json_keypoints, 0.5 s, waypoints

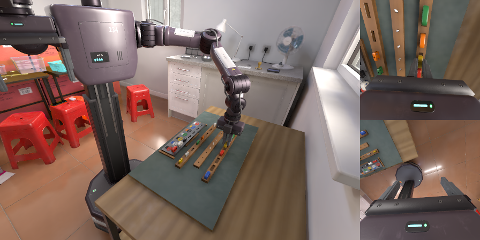R 374 -239 422, 0 0 -100, 0 -100 0, 110. L 536 343 59, 0 0 -100, 97 26 0, 11. Base. Camera 841 -242 536, -64 58 -50, 66 75 3
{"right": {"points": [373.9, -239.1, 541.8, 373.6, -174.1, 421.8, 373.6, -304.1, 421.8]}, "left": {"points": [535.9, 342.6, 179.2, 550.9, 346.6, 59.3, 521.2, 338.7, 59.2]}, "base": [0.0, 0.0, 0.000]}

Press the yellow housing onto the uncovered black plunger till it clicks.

{"right": {"points": [373.7, -239.2, 541.9, 373.3, -174.1, 421.9, 373.3, -304.1, 421.9]}, "left": {"points": [482.5, 304.3, 199.4, 492.2, 307.0, 79.4, 472.9, 301.8, 79.4]}, "base": [0.1, 0.0, 0.000]}
